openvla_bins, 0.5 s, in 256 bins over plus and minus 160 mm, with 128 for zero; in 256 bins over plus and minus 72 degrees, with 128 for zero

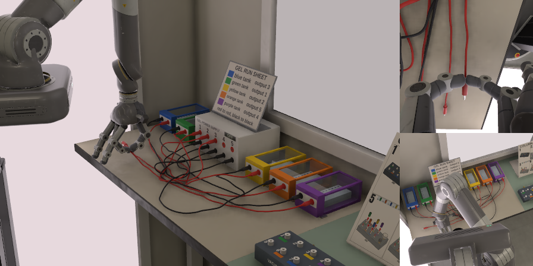R -231 60 1974, -2 94 34, -80 19 -57, 0, tips 0 -13 158, 30 111 167, 0 8 160, -30 109 168. Base. Camera 1590, -1 -93 -36

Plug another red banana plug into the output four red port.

134 109 119 126 135 132 0 128 129 127 128 121 132 128 127 128 128 121 132 128 128 128
